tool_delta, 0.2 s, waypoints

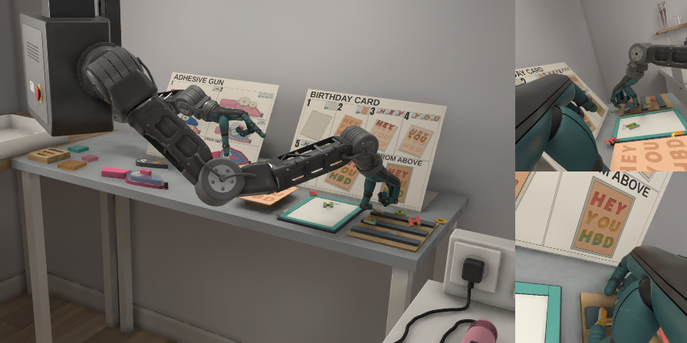R 328 556 1494, -3 100 4, 85 0 52, 25, tips 16 19 106, 17 74 108, 6 43 74, -10 40 66. L -24 438 1680, 40 78 -47, -85 51 12, 72, tips 15 12 123, 15 -106 124, 6 -44 75, -10 -40 66. Base. Camera 1435, 1 30 96, 100 -3 0

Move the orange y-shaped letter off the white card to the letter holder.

R517486491500499511496t500503500i501498500m500500500r500500500 L500500500500500500499t500500500i500500500m500501500r500500500
